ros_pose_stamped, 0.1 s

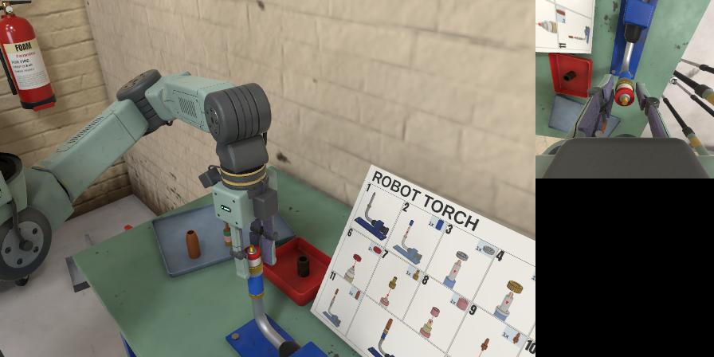R 437 -307 197, 0 0 -100, -99 11 0, 36. Base. Camera -3 -650 673, 71 49 -51, 53 -84 -7
pose: {position: {x: 0.4373, y: -0.3067, z: 0.1966}, orientation: {x: -0.668, y: 0.744, z: -0.001, w: 0.001}}
gripper: {position: 0.0360}
base: {forward: 0.0000, left: 0.0000, turn_left: 0.000}

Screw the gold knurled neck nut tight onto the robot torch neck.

pose: {position: {x: 0.4376, y: -0.3067, z: 0.1967}, orientation: {x: -0.780, y: 0.626, z: 0.000, w: 0.001}}
base: {forward: -0.0001, left: 0.0000, turn_left: 0.000}
